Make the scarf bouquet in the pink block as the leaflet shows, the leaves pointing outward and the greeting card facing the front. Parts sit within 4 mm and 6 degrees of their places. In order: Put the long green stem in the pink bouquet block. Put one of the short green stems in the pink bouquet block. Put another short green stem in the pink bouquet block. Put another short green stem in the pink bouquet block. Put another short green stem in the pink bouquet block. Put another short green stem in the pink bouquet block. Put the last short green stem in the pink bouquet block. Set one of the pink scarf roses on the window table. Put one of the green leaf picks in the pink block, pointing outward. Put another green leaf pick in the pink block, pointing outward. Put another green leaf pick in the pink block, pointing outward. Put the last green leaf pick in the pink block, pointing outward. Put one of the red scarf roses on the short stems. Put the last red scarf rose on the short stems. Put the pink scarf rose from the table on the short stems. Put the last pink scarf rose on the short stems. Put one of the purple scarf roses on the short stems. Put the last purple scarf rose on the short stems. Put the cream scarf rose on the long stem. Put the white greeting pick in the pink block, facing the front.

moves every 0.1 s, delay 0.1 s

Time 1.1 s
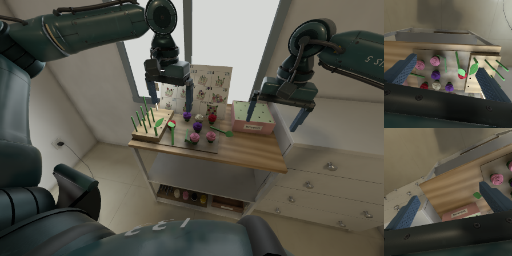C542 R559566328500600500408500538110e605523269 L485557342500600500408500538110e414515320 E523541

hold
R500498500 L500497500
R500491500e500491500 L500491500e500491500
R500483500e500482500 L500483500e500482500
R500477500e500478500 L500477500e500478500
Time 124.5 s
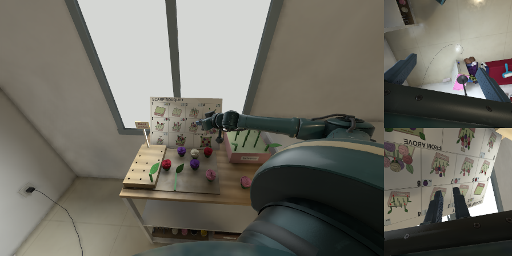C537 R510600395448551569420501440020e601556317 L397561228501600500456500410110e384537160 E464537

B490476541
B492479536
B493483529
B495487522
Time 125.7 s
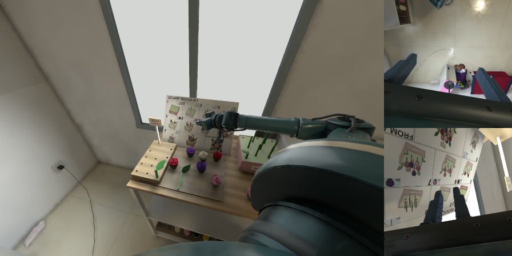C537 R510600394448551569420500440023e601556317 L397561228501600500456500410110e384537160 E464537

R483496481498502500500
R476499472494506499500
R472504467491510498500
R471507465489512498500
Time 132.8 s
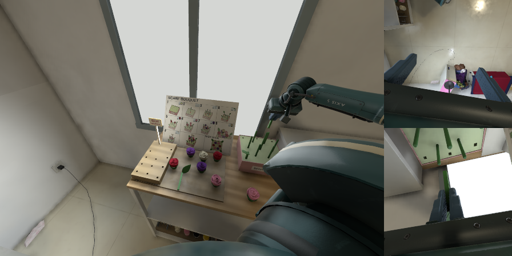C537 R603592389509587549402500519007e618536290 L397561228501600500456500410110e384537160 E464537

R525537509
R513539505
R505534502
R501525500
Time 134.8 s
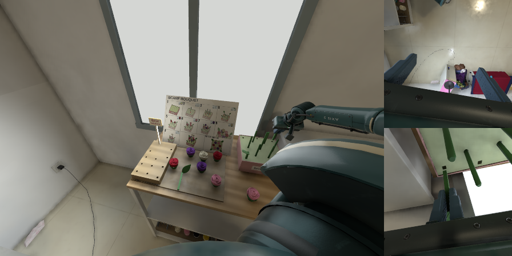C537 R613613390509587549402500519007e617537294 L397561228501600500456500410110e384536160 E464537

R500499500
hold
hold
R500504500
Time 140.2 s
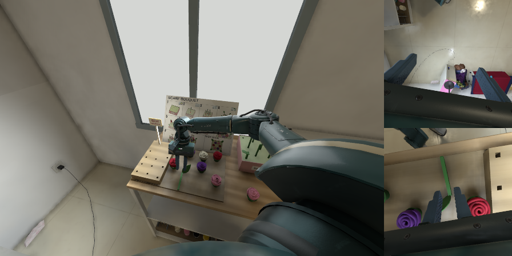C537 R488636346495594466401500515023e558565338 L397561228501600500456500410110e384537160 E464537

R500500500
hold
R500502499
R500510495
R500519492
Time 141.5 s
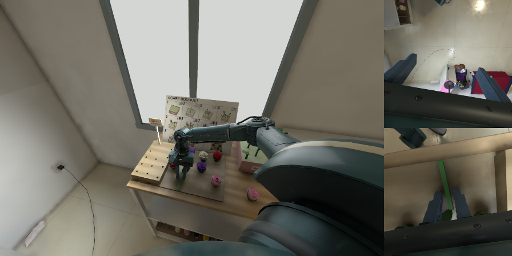C537 R488646342495594466401500515013e558569337 L397561228501600500456500410110e384537160 E464537

hold
hold
hold
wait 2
R499488500502500500500
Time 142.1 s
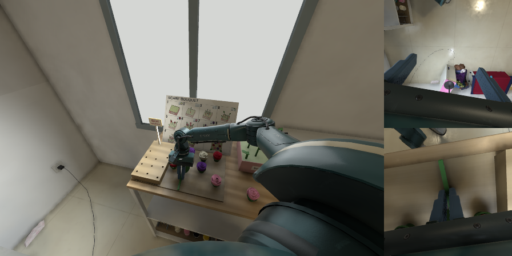C537 R488646342495594466401500515007e558569337 L397561228501600500456500410110e384537160 E464537

R498477501505500499500
R497477504510500497500
R496484504515501496500
R496489505517501496500
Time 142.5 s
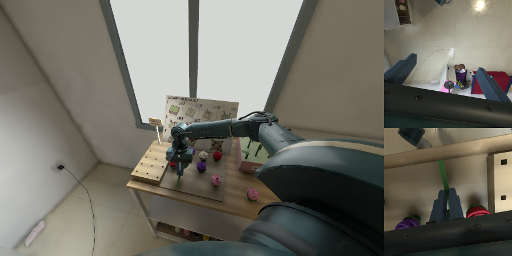C537 R487637343498598481401501516007e559564338 L397561228501600500456500410110e384537160 E464537

R496490505517501496500
R494490505517501495500
R494491505518500495500
R493491505518500496500e486493504
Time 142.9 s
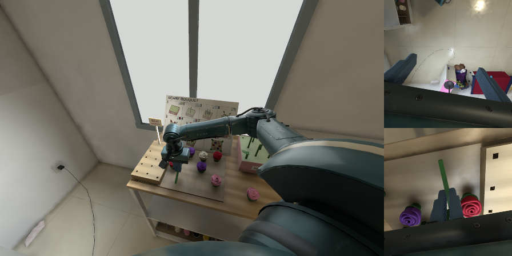C537 R484633346505600508402503517007e555562340 L397561228501600500456500410110e384537160 E464537

R493491505517501496500
R492491505517501496500
R492491505518501497500
R492491505518500497500
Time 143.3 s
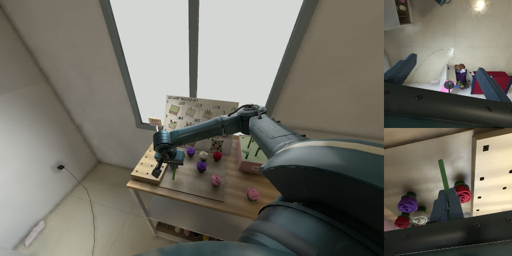C537 R481629348510593534402504520007e548560341 L397561228501600500456500410110e384537160 E464537

R491491505518500496500
R491492505518501496500
R491492505518501497500
R491491504517500497500e474496498
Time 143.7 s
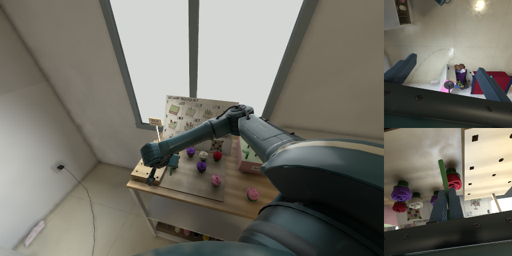C537 R477625350515580558402503521007e538560340 L397561228501600500456500410110e384537160 E464537

R490491504517500496500e470491498
R490491505518501497500e467490496
R490491504518501497500e469490495
R490491503517500497500e469490493
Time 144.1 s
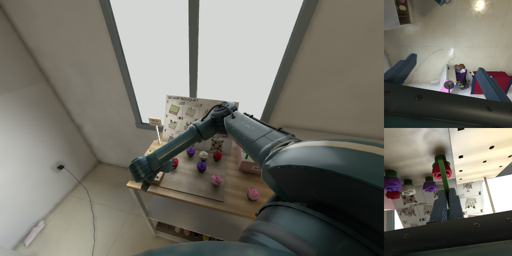C537 R473621352519560577403502523007e524556339 L397561228501600500456500410110e384536160 E464537

R490491503517500497500e467493490
R486491504518500497500e467493488
R484494503516500497500e466495485
R487503502509500499500e474498487
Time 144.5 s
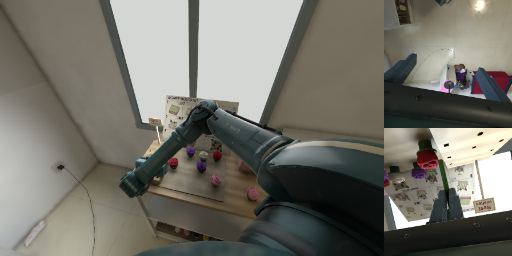C537 R467617354521537590403500523007e509553333 L397561228501600500456500410110e384536160 E464537

R493512500503500500500e483502490
R497510500e492501495
R499504500e496499498
Re500500500
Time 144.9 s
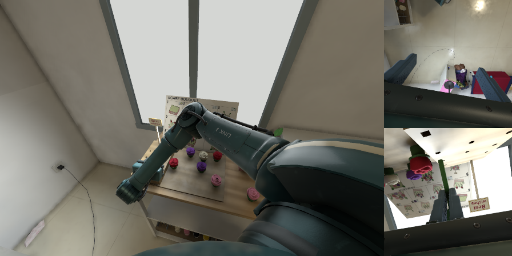C537 R465621354521535591403500523007e504553331 L397561228501600500456500410110e384537160 E464537

hold
hold
hold
hold
R501503500
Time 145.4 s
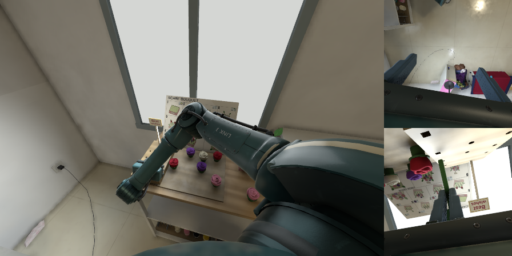C537 R465621354521535591403500523007e505554331 L397561228501600500456500410110e384537160 E464537

R502507500
R501509500
R500510499
R500511499
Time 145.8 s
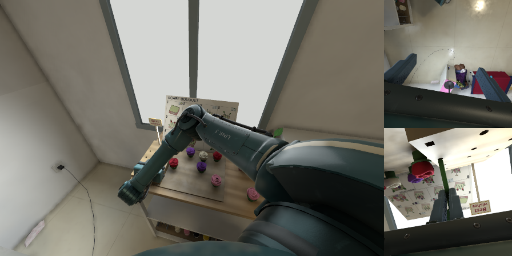C537 R465624354521535591403499523007e504556330 L397561228501600500456500410110e384537160 E464537

R500513501
R500513501
R501513500
R500511500
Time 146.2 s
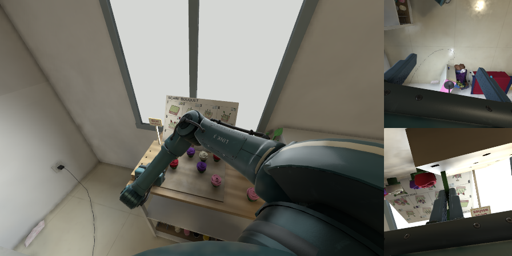C537 R465631354521535591403499523007e504560328 L397561228501600500456500410110e384537160 E464537

R500508501
R500504501
hold
R501503501
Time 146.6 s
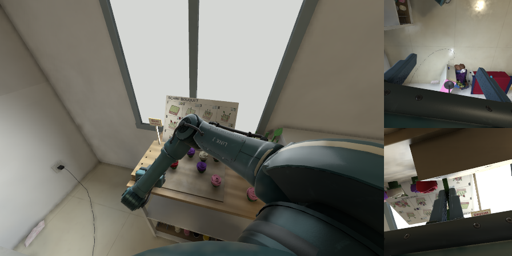C537 R465632354522535591403500523007e503562328 L397561228501600500456500410110e384537160 E464537

hold
R501503501499500500513
hold
hold
hold
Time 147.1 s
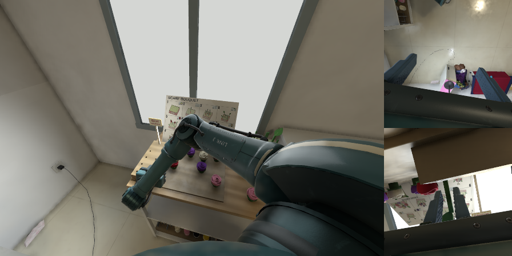C537 R465633354522535591403500523020e503562328 L397561228501600500456500410110e384537160 E464537

hold
hold
R495494486
R490489473
R489486470498502504500
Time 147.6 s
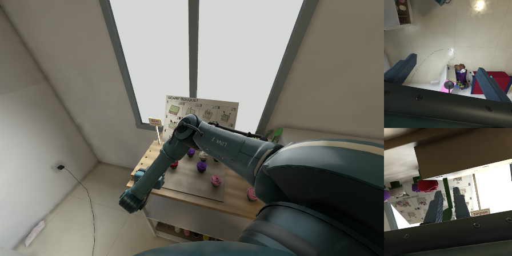C537 R463630348521535591403500523020e501561326 L397561228501600500456500410110e384537160 E464537

R492485474494506509503e491486498
R495487481491510515500e498482504
R496488488489514519500e504479508
R498489493487516519500e511484511
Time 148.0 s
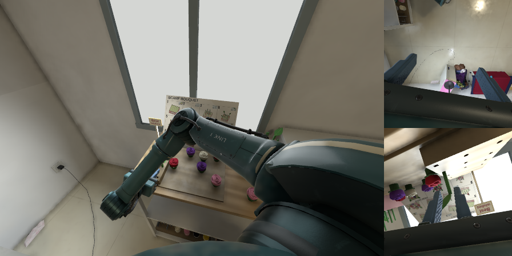C537 R461624339525551582409483538023e500554328 L397561228501600500456500410110e384536160 E464537

R499489496487517519500e517491513
R500491501488519518500e518489513
R499492506488520517500e515485511
R499494510488521516500
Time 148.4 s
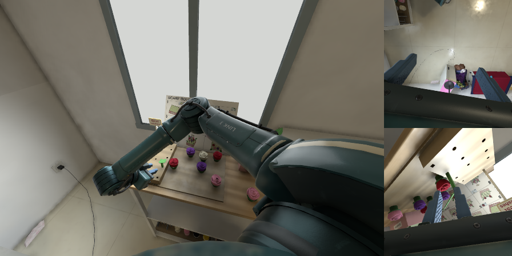C537 R460620339528573562430471566023e507548333 L397561228501600500456500410110e384537160 E464537

R500497511488522515500
R500499512488523513500
R500499512488523512500
R500500512488523510500
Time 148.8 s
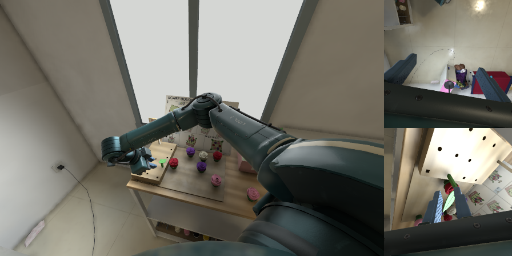C537 R460619344529588537464474590023e515549337 L397561228501600500456500410110e384537160 E464537

R500501512488524509500
R500501512488525507500
R500500512488525506500
R501501513489523504500
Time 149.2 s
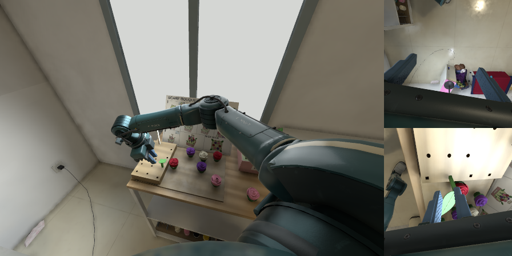C537 R460619350527596509504490599023e519552338 L397561228501600500456500410110e384537160 E464537

R502504514490520503500
R503511511494512501500
R504515507498504500500
R502510503
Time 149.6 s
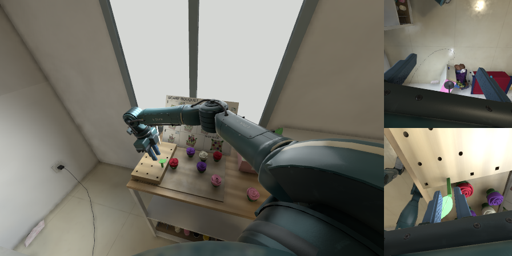C537 R461623354525596493523500597023e518555337 L397561228501600500456500410110e384537160 E464537

R501504501
hold
hold
R503510498502500501500
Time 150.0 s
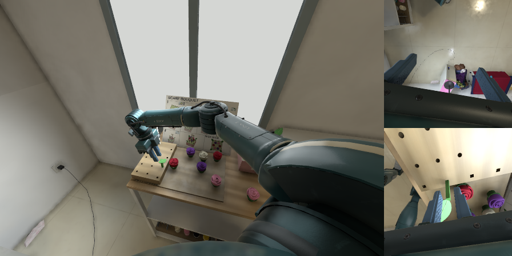C537 R461624355525597494523500597023e518556337 L397561228501600500456500410110e384537160 E464537

R506521496503499502500
R507523496
R505519498
R503511500
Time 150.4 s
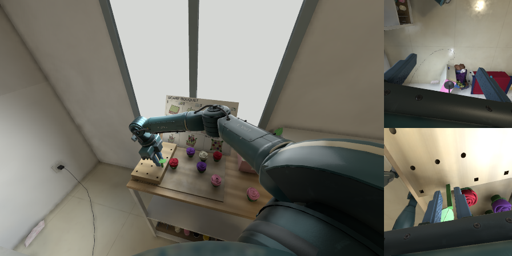C537 R464633353524597497522498597023e521559337 L397561228501600500456500410110e384537160 E464537

R501504500
hold
R500500500500500500477
hold
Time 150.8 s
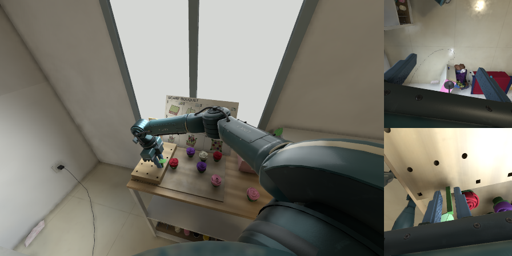C537 R464634353524597497522498597019e521560337 L397561228501600500456500410110e384537160 E464537

hold
hold
hold
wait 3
R500484500
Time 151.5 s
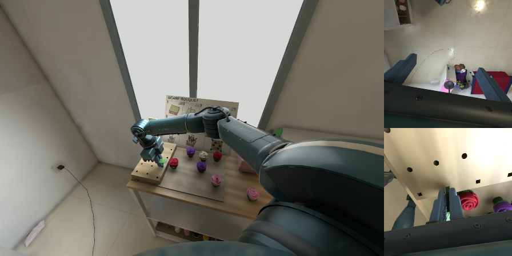C537 R464634353524597496522498597007e521560337 L397561228501600500456500410110e384537160 E464537

R501468500500501500500
R508458503501503500500
R518459507502506501500
R529467511503514502500
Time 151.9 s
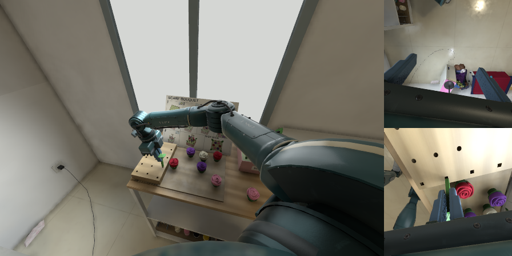C537 R467620354523597497525497597007e528552341 L397561228501600500456500410110e384537160 E464537

R537477514505523503500
R541484516506530503500
R542487517507534504500
R542490516506536505500
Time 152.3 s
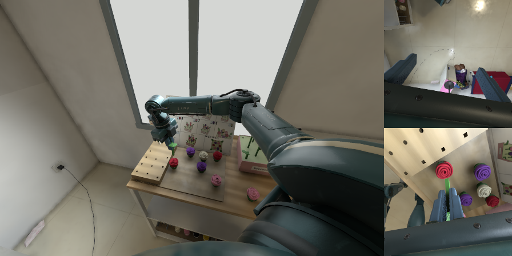C537 R483610361517599498560491580007e549548343 L397561228501600500456500410110e384537160 E464537

R542492516506537505500
R543493516505537505500
R543493517504537505500
R543493517503537505500
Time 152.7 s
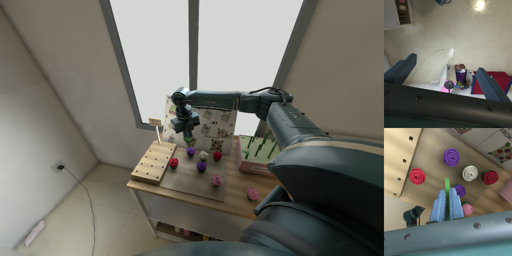C537 R502606368508600500594493534007e570547339 L397561228501600500456500410110e384537160 E464537

R542493517502536505500
R542492517502536506500
R543493517501537506500
R543493516500537506500
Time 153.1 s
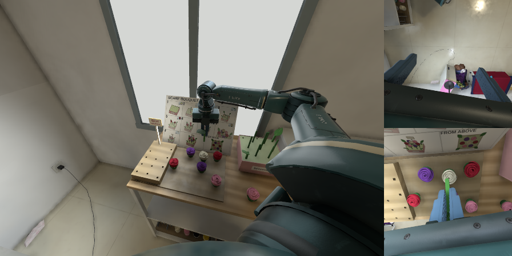C537 R521603376499600501598501478007e585545331 L397561228501600500456500410110e384537160 E464537

R542493516499536506500
R542492517499536506500
R543492517498537506500
R543493517497537507500
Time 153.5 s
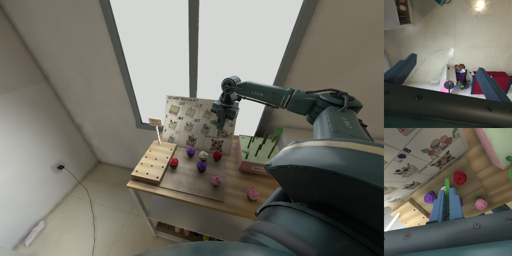C537 R540600383490599502570509429007e596544324 L397561228501600500456500410110e384537160 E464537

R543495517496536507500
R543497517495536507500
R543499517495535507500
R543505516495532506500
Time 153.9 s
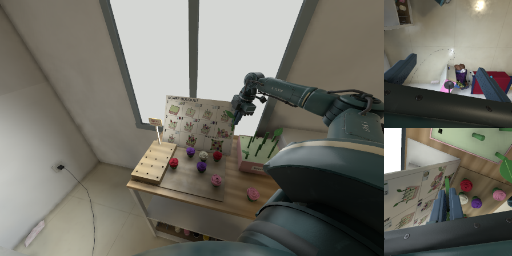C537 R559598391481598504520508402007e601543319 L397561228501600500456500410110e384537160 E464537

R540513515495528506500
R532523513496520504500
R522530509498511502500
R511530505499505500500
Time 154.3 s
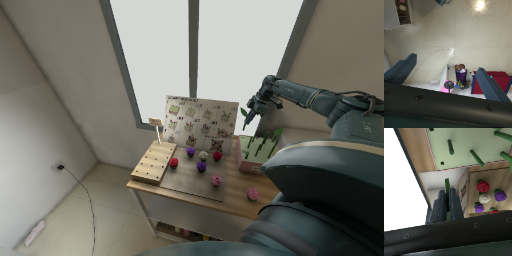C537 R575605397475597505483500402007e600544320 L397561228501600500456500410110e384537160 E464537

R504524501
R501513500
hold
R500500500
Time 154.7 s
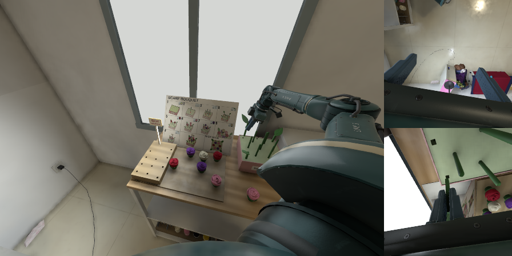C537 R577614397475597505480500402007e599546321 L397561228501600500456500410110e384537160 E464537

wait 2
R499503499
R498507499
R499509499
R499510500
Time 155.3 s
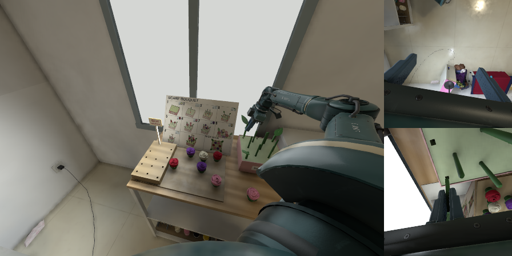C537 R576616397475597505480500402007e598546321 L397561228501600500456500410110e384537160 E464537

R500514500
R500519500
R500520500
R500519500
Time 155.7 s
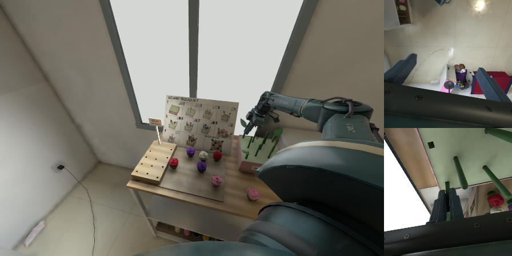C537 R576623397475597505480500402007e597548323 L397561228501600500456500410110e384537160 E464537

R501514500
R500510500
hold
hold
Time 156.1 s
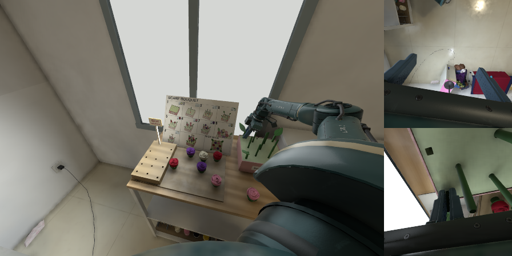C537 R576628397475597505480500402007e596550324 L397561228501600500456500410110e384537160 E464537

hold
R500501500500500501513
hold
hold
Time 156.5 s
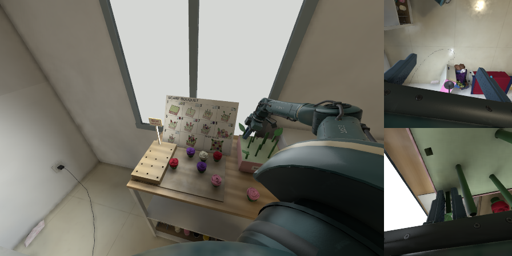C537 R576628397474596505480500402019e596550323 L397561228501600500456500410110e384537160 E464537

R500500501
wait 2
R503485501
R506469500500500499540
R506457497500498499540
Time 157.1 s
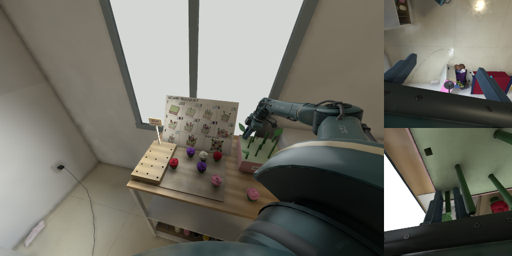C537 R577624397474597505480500402020e598548322 L397561228501600500456500410110e384537160 E464537

R503452494501495498540
R492453489502491496538
R479459484502486495500
R467472480501483494500
